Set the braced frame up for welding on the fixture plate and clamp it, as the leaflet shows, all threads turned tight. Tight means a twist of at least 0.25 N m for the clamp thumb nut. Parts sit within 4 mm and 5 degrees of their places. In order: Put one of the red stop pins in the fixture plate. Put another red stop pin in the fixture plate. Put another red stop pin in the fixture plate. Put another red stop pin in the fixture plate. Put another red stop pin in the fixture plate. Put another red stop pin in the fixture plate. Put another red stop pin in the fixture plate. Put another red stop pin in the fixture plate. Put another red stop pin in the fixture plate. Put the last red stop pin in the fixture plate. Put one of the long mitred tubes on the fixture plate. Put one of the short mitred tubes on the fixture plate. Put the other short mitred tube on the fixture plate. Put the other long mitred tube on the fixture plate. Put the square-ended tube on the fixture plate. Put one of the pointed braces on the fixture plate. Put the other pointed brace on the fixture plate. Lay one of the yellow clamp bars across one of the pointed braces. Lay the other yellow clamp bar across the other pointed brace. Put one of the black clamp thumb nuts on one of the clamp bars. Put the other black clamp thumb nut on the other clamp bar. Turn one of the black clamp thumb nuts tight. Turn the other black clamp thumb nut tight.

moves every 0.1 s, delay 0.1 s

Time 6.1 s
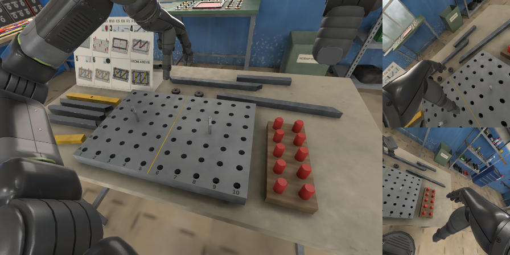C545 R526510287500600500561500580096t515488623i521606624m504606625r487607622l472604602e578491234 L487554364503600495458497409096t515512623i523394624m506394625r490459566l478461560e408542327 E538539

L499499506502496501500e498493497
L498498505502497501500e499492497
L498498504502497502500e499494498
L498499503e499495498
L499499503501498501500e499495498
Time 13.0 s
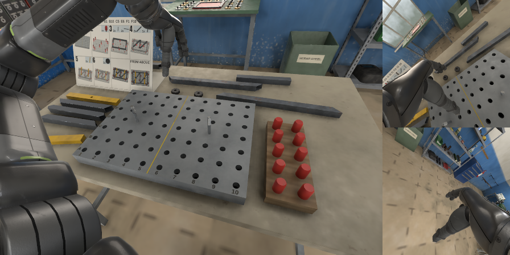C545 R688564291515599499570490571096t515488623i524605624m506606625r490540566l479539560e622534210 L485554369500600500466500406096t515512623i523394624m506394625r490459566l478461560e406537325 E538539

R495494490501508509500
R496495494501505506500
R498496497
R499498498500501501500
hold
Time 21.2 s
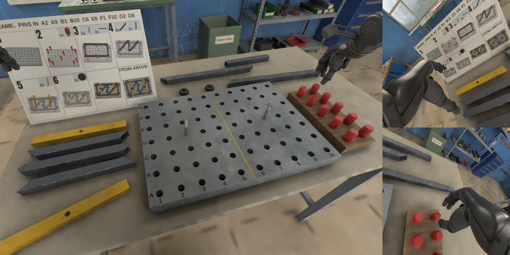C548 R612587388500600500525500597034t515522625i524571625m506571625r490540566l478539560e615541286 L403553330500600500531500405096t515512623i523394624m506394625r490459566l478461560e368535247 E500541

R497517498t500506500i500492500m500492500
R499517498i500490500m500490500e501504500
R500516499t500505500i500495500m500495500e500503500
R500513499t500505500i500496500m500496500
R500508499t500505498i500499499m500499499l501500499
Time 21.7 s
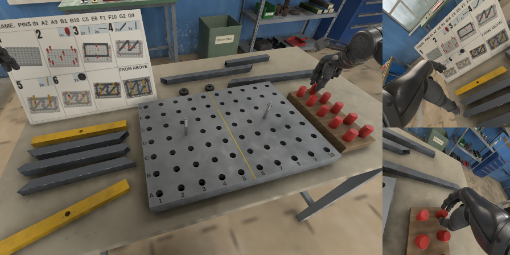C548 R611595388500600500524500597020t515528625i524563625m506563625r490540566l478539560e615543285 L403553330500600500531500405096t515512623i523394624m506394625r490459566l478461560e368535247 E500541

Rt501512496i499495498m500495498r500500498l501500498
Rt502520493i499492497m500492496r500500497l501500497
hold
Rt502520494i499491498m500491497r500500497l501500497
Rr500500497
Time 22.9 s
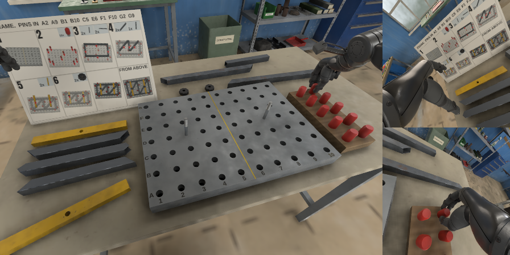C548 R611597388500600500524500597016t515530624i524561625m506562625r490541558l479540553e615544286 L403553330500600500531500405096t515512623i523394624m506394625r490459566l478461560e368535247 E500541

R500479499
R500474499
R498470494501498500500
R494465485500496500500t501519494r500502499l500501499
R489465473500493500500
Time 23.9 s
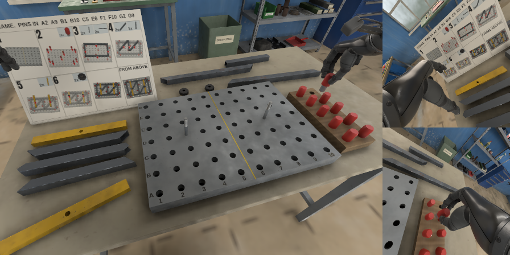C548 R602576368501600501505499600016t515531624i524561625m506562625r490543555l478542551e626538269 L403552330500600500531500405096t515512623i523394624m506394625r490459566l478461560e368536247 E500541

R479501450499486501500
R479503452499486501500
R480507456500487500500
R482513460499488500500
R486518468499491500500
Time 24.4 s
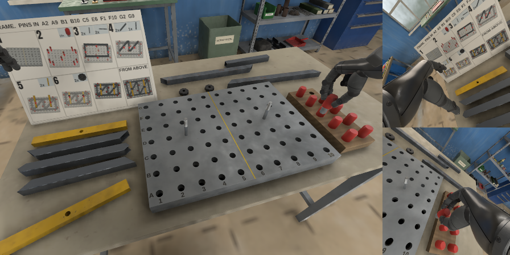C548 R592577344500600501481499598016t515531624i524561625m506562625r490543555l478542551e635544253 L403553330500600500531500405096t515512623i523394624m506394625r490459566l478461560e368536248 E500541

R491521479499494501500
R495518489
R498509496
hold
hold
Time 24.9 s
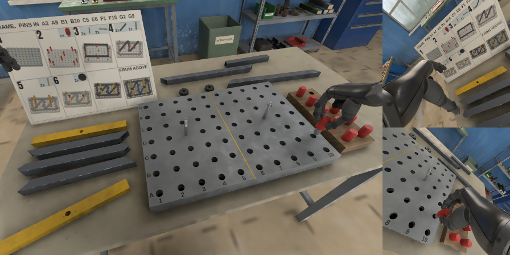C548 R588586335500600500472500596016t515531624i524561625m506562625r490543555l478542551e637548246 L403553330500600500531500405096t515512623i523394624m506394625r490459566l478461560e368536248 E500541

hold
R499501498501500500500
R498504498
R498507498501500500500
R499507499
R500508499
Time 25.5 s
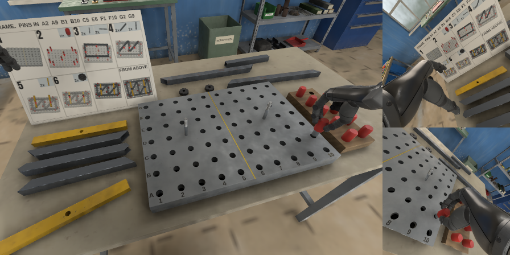C548 R587588334500600501472499596016t515531624i524561625m506562625r490543555l478542551e637548245 L403553330500600500531500405096t515512623i523394624m506394625r490459566l478461560e368536248 E500541

R500509499
R500511499
R500512499
R500509499
hold
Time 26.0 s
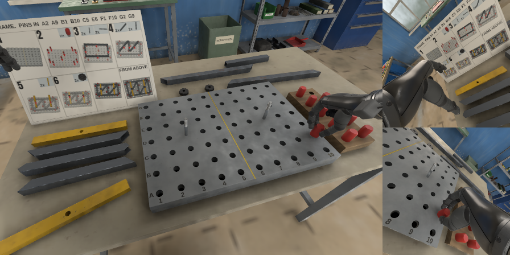C548 R587593334500600501473499596016t515531624i524561625m506562625r490543555l478542551e637550245 L403553330500600500531500405096t515512623i523394624m506394625r490459566l478461560e368536248 E500541

hold
Rt500514496i499493498m500492497
Rt500505499i500498499m500497499
Rt500499500i500501500m500501500
Rt500499500i500502500
Rt500498500i500502500m500502500
Rt500498500i500502500m500502500
Rt500495500i500505500m500506500r500499501l500499501
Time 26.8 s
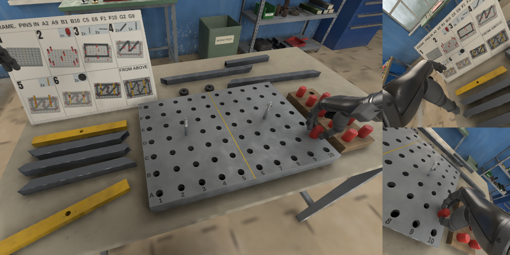C548 R587594334500600501473499596020t515528624i524563625m506564625r490543555l478542551e637550244 L403553330500600500531500405096t515512623i523394624m506394625r490459566l478461560e368536248 E500541

Rt500496500i500505500r500499502
Ri500505500r500498506l500499504
Rr500499504l501497505
R500498500r500498507l501498506
R500490500m501500500r500499505
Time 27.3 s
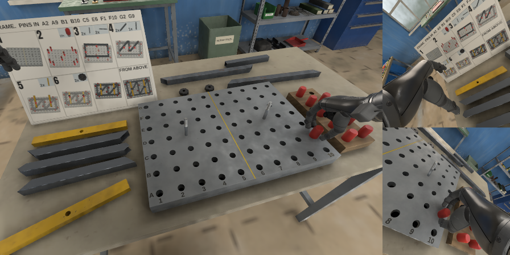C548 R587594334500600501472499596030t515524624i524570625m506570625r490541561l478539555e637550244 L403553330500600500531500405096t515512623i523394624m506394625r490459566l478461560e368536248 E500541

R500481501r500499504l500501503
R501472505501501500500l500500502
R503471512500504500500t500498500i499502500m500502500r500500501e497488512 Le500501500
R506476528500509500500
R509485544499513500500
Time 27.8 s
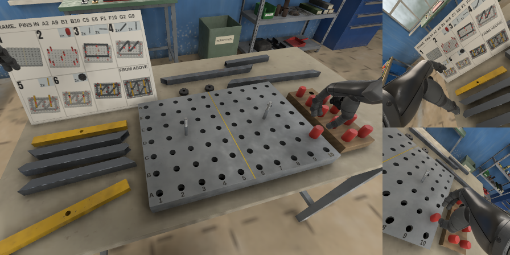C548 R588584338500600502476498597032t515523624i524571625m507571625r490540566l478539560e637547247 L403553330500600500531500405096t515512623i523394624m506394625r490459566l478461560e368536248 E500541

R511494553499516500500
R512498555500517500500
R512499555500517499500e477487543
R512499554500517499500e475487542
R512501552501516499500e472490542
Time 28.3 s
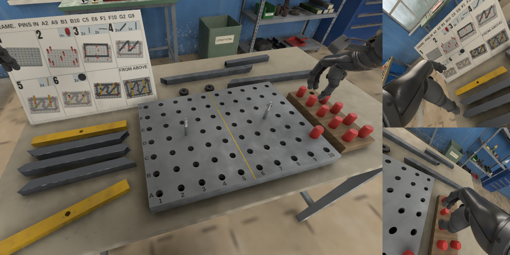C548 R593581364500600499504501600034t515522624i523572625m506572625r490540566l478539560e628540267 L403553330500600500531500405096t515512623i523394624m506394625r490459566l478461560e368536248 E500541

R511505548501515500500
R508510536501512500500
R505514523501508499500
R504511510
hold
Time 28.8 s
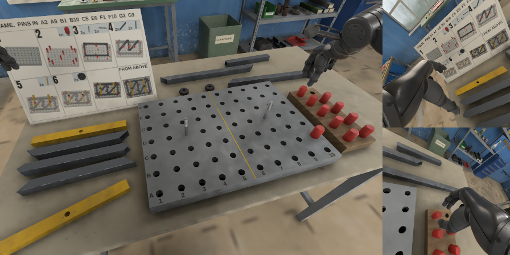C548 R597586383500600499524500597035t515522624i523572625m506572625r490540566l478539560e616538283 L403552330500600500531500405096t515512623i523394624m506394625r490459566l478461560e368536247 E500541

hold
hold
hold
R500506499500500501500
R501513499t500503500i500499500m500497500
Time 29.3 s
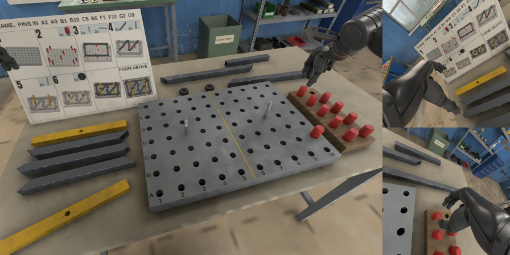C548 R598586384501600500524500597035t515522624i523572625m506572625r490540566l478539560e616539284 L403552330500600500531500405096t515512623i523394624m506394625r490459566l478461560e368536247 E500541

R501518499t500509500i500493500m500492500
R500517499t500510500i500490500m500490500
R500517499t500504500i500491500m500495500
R500513499t500501500i500496500m500496500
R500509499t501504499i500501500m500498499
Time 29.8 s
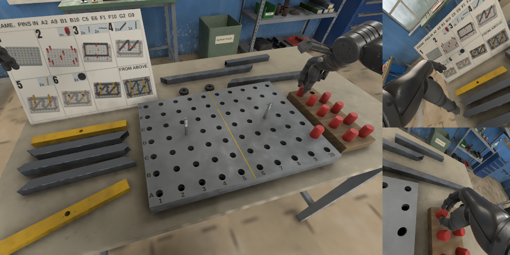C548 R598595384500600500524500597020t515528625i523563625m506563625r490540566l478539560e616542284 L403552330500600500531500405096t515512623i523394624m506394625r490459566l478461560e368536248 E500541

Rt502513496i500498499m500495498r500500498l501501498
Rt502520493i499493497m499492496r500500497
Rt502521493i499491497m499491496l501501497
Rm499490496r500500497
Rr500500497l500500498
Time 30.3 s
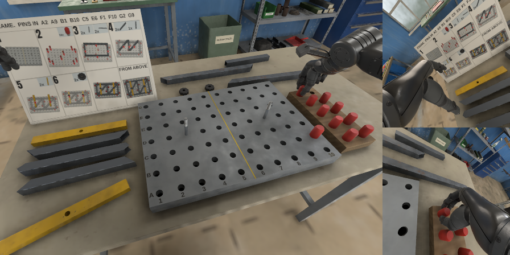C548 R598597383500600500524500597016t515531624i524563625m506562625r490540563l479540557e616543284 L403552330500600500531500405096t515512623i523394624m506394625r490459566l478461560e368536248 E500541

Rm500490496l500500498
Rr500500497l500500498
hold
Rr500501497l500501498
hold
R501494500
R501487500r499501498l500501498
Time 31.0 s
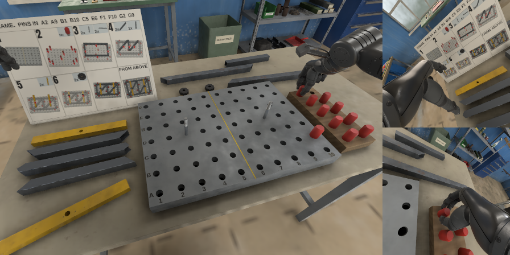C548 R598597383500600500524500597016t515531624i524562625m506562625r491541558l479541553e616543284 L403552330500600500531500405096t515512623i523394624m506394625r490459566l478461560e368536248 E500541

R500479500e498488499
R499475499e497487501
R490474499r500502499
R476476498
R461481497
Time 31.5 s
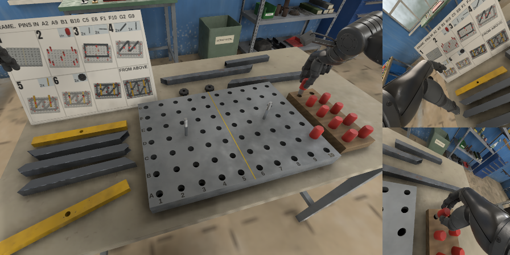C548 R597588384500600500524500597016t515531624i524562625m506562625r490542556l478542551e615539284 L403553330500600500531500405096t515512623i523394624m506394625r490459566l478461560e368536248 E500541

R451489497
R454499497
R465505497e488496510
R480506498
R492503498
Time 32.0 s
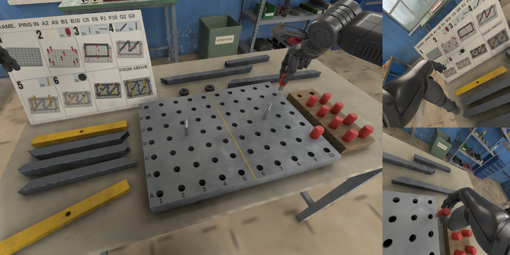C548 R576585383500600500524500597016t515531624i524562625m506562625r490543555l478542551e610536289 L403553330500600500531500405096t515512623i523394624m506394625r490459566l478461560e368536247 E500541

hold
hold
R500498499
hold
hold
R500502498501501500500
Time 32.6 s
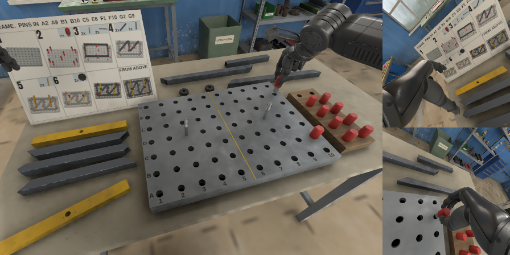C548 R574586382500600500524500597016t515531624i524562625m506562625r490543555l478542551e609536290 L403553330500600500531500405096t515512623i523394624m506394625r490459566l478461560e368536247 E500541

R500505497502501499500
R500507497
R501506499
R501507499
R501509499
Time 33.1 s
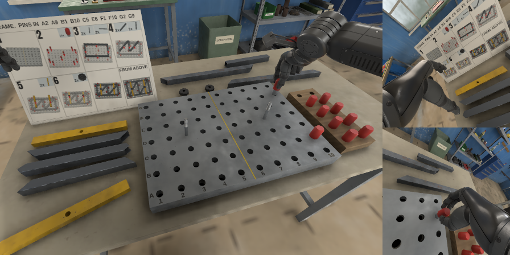C548 R574589382501600502525498597016t515531624i524562625m506562625r490543555l478542551e609537289 L403553330500600500531500405096t515512623i523394624m506394625r490459566l478461560e368536247 E500541

R500512499
R500513499
R500508499t500519494
hold
hold
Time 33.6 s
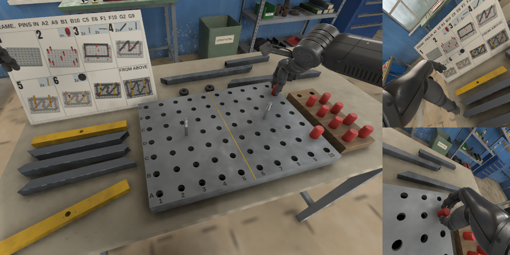C548 R574595382501600502525498597016t515531624i524562625m506562625r490543555l478542551e610539290 L403553330500600500531500405096t515512623i523394624m506394625r490459566l478461560e368536247 E500541

R501500500t501510497i499496499m500495498
Rt501500500i500500501m500499500
Rt500499500i500501500m500501500
Rt500499500i500502500m500502500
R500500499t500499500i500503500m500503500
Rt500498500i500503500m500503500
Rt500496500i500504500m500505500r500498504l501498502
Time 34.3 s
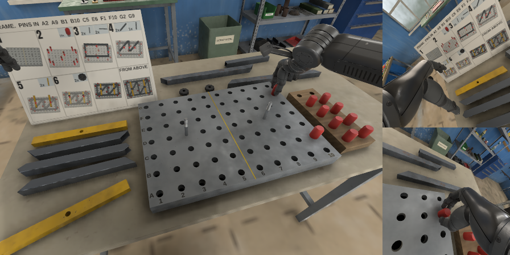C548 R574595382501600502525498597022t515528624i524565625m506565625r490543555l478542551e610540290 L403553330500600500531500405096t515512623i523394624m506394625r490459566l478461560e368536248 E500541

Ri500504500l500499503
Rm500503500r500498507l501498506
Rl500499504
R501494499r500500503
R501485499i500501500r500500502l500500502
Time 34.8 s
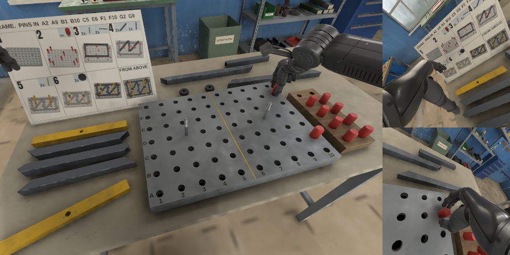C548 R574595382501600502525498597030t514524624i524569625m506570625r490541563l479539557e610540290 L403553330500600500531500405096t515512623i523394624m506394625r490459566l478461560e368536248 E500541

R504475498r500500502
R510470497r500500502e502486495
R523474495t501498500i500502500m500502500r500500502l500500501
R540482492499500500500
R551492489
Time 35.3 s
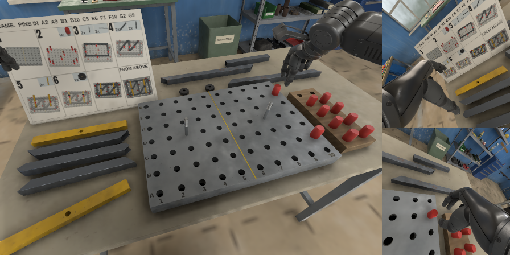C548 R580583381501600502525498597032t515523624i524571625m506571625r490541565l478539559e612535287 L403553330500600500531500405096t515512623i523394624m506394625r490459566l478461560e368536247 E500541

R557496488t500499500l501500501
R556499488e520506479
R554501489499500501500e516504481
R546505491
R533510493
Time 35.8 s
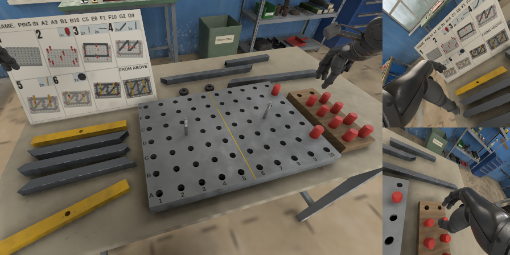C548 R607582376500600500525500597034t515522624i524572625m506572625r490541566l479539560e622538277 L403552330500600500531500405096t515512623i523394624m506394625r490459566l478461560e368536248 E500541

R519511495
R508506497
R501501499
hold
hold
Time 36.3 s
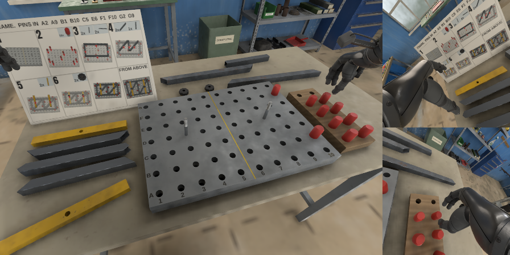C548 R614586375500600500525500597034t515522624i524572625m506572625r490541566l479539560e624540273 L403553330500600500531500405096t515512623i523394624m506394625r490459566l478461560e368536248 E500541

hold
hold
R500505499
R500512499t500503500i500498500m500497500
R500518499t500508500i500492500m500492500
R500518499500499500500t500503500i500497500m500498500
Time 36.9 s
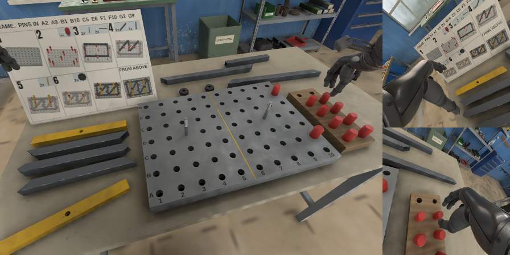C548 R614590375500600500525500597032t515524624i524571625m506570625r490541566l479539560e625541274 L403553330500600500531500405096t515512623i523394624m506394625r490459566l478461560e368536248 E500541

R500517499t500506499i499497500m500497499r500500499l500500499
R500513499t500501500i500499500m500498500r500499500l500499500
R500508499t500499500i500496500m500496500
Ri500496500m500496500
Ri500496500m500496500
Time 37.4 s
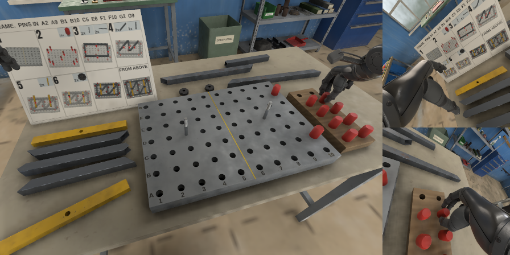C548 R614597375500600500524500597022t515527624i524564625m506564625r490540566l479539560e625544274 L403553330500600500531500405096t515512623i523394624m506394625r490459566l478461560e368536248 E500541

Rt500506499i499499499m500498499r500501499l500501499
Rt501513497i499496498m500496498r500500497l500501498
Rt502520494i499493497m500493496l501500497
Rt502520494i499491498m500492497r500500497l501500497
Rm499491496r500500497
Ri498491497r500500497l500500498
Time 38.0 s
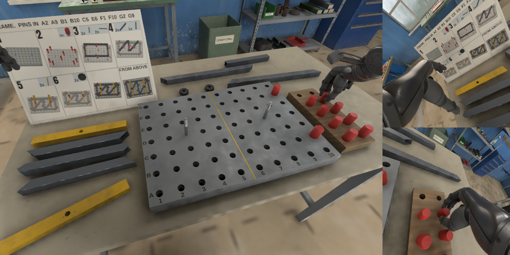C548 R614597375500600500524500597016t515531624i524563625m506562624r490540563l479539557e625544274 L403553330500600500531500405096t515512623i523394624m506394625r490459566l478461560e368536248 E500541

Rt501518494r500500497l500500498
Rr500500497l500501498
hold
Rr500501498l500501498
R500494500
R500486500
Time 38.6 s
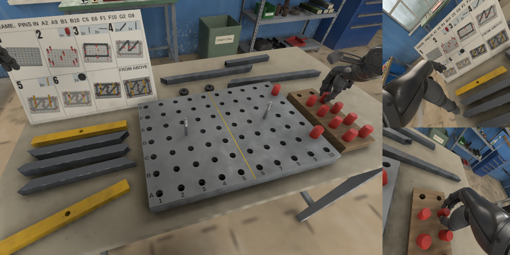C548 R614597375500600500524500597016t515531624i523563625m505561624r491540558l479540553e625544274 L403553330500600500531500405096t515512623i523394624m506394625r490459566l478461560e368536248 E500541

R500478499r499501499l500501499
R499474499e499489498
R497468494500498500500
R492462487500494500500t501518494r500501499l500501499
R486462477500488500500
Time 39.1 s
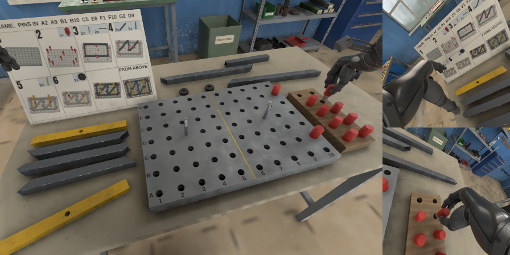C548 R614587374500600500523500597016t515531624i523563625m505561624r490541557l478541552e625540273 L403552330500600500531500405096t515512623i523394624m506394625r490459566l478461560e368536247 E500541

R481470469500484500500
R478480465500482500500
R476487463500480500500
R476492463500480500500
R477496463499480500500
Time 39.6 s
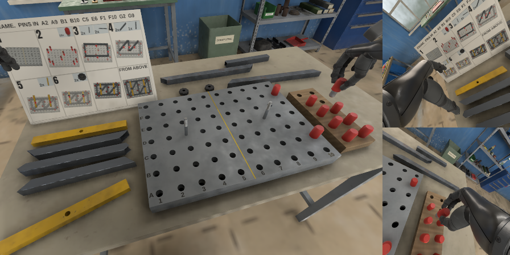C548 R605574360500600500496500600016t515531624i523563625m505561624r490542556l478542551e631540262 L403552330500600500531500405096t515512623i523394624m506394625r490459566l478461560e368536248 E500541

R477497463499480500500e509506476
R476498463499480501500e508505478
R476499463500480501500e507507479
R476502463500481501500e506508481
R477504463499481500500
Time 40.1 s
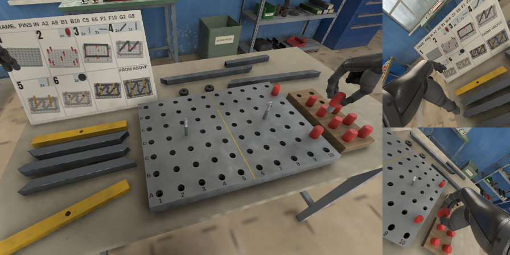C548 R593573341500600501463500593016t515531624i523563625m505561624r490542556l478542551e635544251 L403553330500600500531500405096t515512623i523394624m506394625r490459566l478461560e368536248 E500541

R477506463499480500500
R477511464499481500500
R479517467499482501500
R484521475499486501500
R490524483500491501500
